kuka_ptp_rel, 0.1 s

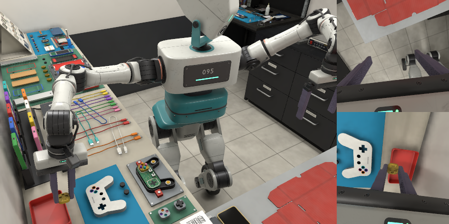R joints 125 65 -121 67 -87 94 -16, 482 -586 90, 4 -16 -99, 22 -96 16, 31. L joints -30 132 44 97 126 -91 33, 429 313 175, 0 0 -100, 0 -100 0, 128. Torso joints 209. Base. Camera 1082 -444 766, -78 23 -57, 28 96 0

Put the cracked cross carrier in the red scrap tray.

R: PTP_REL {A1 -0.83, A2 0.03, A3 0.09, A4 -1.88, A5 -0.20, A6 -0.94, A7 -1.72}
R: GRIP(27.5)
